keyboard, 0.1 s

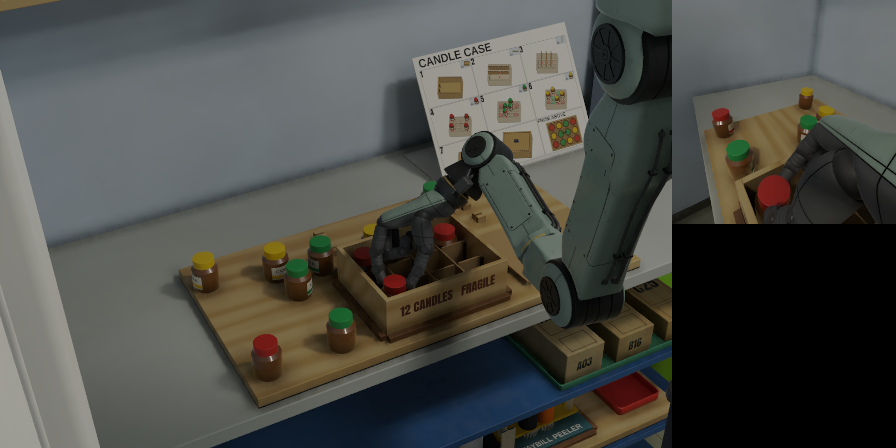R 62 930 1280, -18 84 -51, -93 2 37, 19, tips 19 29 149, 20 81 150, 8 53 76, -13 52 67. Base. Camera 1860, -2 54 84, 100 5 0

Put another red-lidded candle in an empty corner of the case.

> f3 x15 thumb 0 -5 1 index -1 5 1
